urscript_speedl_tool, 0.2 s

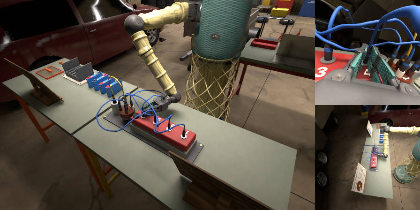R -97 672 779, -78 -2 -62, -62 0 78, 14. Camera 815, -2 63 78, 100 4 0

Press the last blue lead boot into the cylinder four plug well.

speedl(in_tool([0.016, 0.001, 0.001, 0.04, -0.06, -0.04]), a=5)
rq_move(255)
